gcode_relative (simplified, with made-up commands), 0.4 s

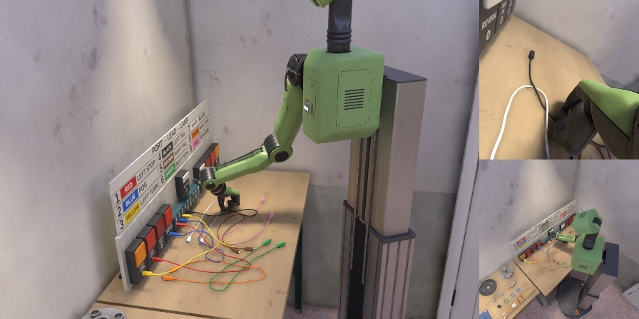R 290 -444 -4, -3 -1 -100, -83 -56 3, 0, tips 17 39 107, 19 52 108, 7 43 72, -10 40 64. Base. Camera 595 1093 877, -21 -90 -39, -97 25 -4

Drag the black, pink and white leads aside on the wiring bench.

G91 G1 X-33.7 Y3.3 Z19.6 A0.8 B2.9 C7.1 S0.3
M100 (thumb) 0.0 1.1 -0.9
M100 (index) 0.5 -0.9 -1.0
M100 (middle) 0.1 0.1 -2.5
M100 (ring) 0.0 0.1 -2.9
